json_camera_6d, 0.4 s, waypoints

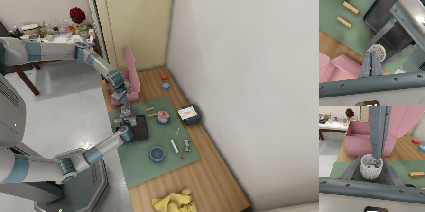R -232 20 1138, -16 -54 83, 99 -8 14, 65. L -219 -4 1113, 8 59 81, -46 74 -49, 3. Base. Camera 989, 6 -60 -80
{"right": {"position": [-0.232, 0.020, 1.138], "rotation": [0.006, -0.840, -0.542, 0.987, -0.081, 0.137], "gripper": 0.065}, "left": {"position": [-0.219, -0.004, 1.113], "rotation": [0.885, 0.328, -0.330, -0.458, 0.740, -0.492], "gripper": 0.003}, "base": [0.000, 0.000, 0.000]}

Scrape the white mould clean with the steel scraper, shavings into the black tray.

{"right": {"position": [-0.232, 0.021, 1.140], "rotation": [0.007, -0.842, -0.539, 0.987, -0.080, 0.137], "gripper": 0.056}, "left": {"position": [-0.239, -0.005, 1.119], "rotation": [0.890, 0.363, -0.276, -0.456, 0.726, -0.514], "gripper": 0.000}, "base": [0.000, 0.000, 0.000]}
